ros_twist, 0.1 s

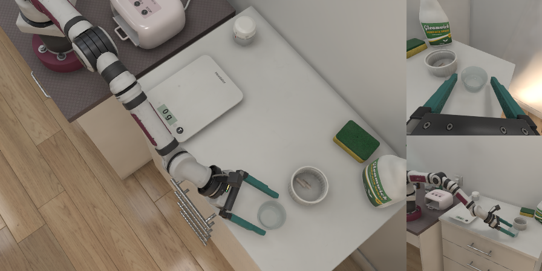R 603 -425 46, 84 -23 -49, -27 -96 0, 80. Camera 470 -592 964, -4 34 -94, 99 13 1

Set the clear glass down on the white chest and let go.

twist: {linear: {x: -0.097, y: 0.024, z: 0.123}, angular: {x: 0.00, y: 0.00, z: 0.00}}
gripper: {position: 0.080}
